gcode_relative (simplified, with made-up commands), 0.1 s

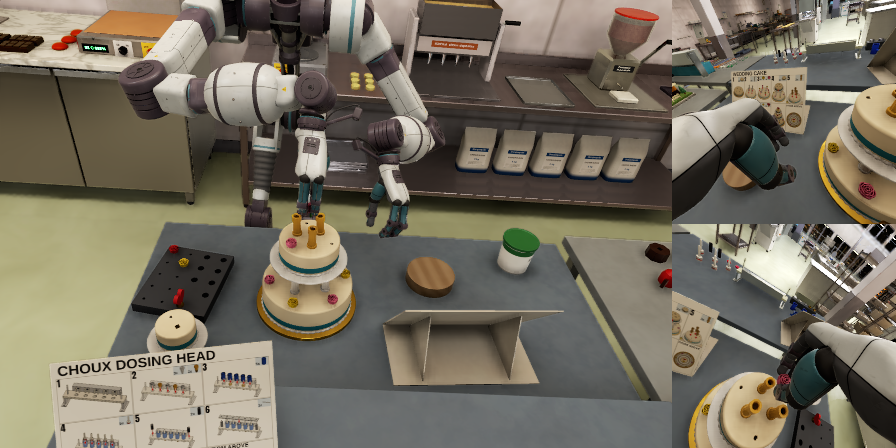R 740 152 349, 0 0 -100, 100 -7 0, 16, tips 22 38 153, 30 75 155, 6 75 155. L 593 329 191, 24 -25 -94, -76 -65 -1, 37, tips 22 -29 154, 30 -87 155, 6 -87 154. Base. Camera 1684 205 1021, -79 1 -61, -5 100 8

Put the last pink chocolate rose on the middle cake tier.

T1 G91 G1 X-1.4 Y14.8 Z-12.8 A0.1 B-0.1 C1.6 S2.0
T2 G91 G1 X0.0 Y0.0 Z0.0 A0.0 B0.0 C0.0 S37.2
